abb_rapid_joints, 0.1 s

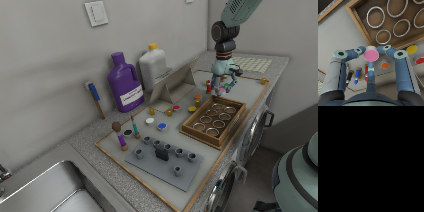R joints 26 14 120 4 41 -60, 357 -175 85, 0 -1 -100, 85 53 -1, 33, tips 0 -23 146, 21 12 146, -22 13 146. Torso joints 296. Base. Camera 96 469 475, 61 -58 -55, -75 -65 -15
MoveAbsJ [25.6,13.6,119.8,3.7,41.0,-60.3], vmax, fine, tool0;
g_MoveTo 32.8;
Set_thumb [0.0,-23.4,146.4];
Set_index [21.5,12.3,146.3];
Set_middle [-21.5,12.6,146.4];
Set_torso [295.7];
Set_base [0.0,0.0,0.0];

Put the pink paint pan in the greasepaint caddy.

MoveAbsJ [21.6,12.6,123.2,3.8,38.8,-48.0], vmax, fine, tool0;
g_MoveTo 18.2;
Set_thumb [0.0,-14.8,142.8];
Set_index [10.0,5.9,141.1];
Set_middle [-10.3,6.1,141.3];
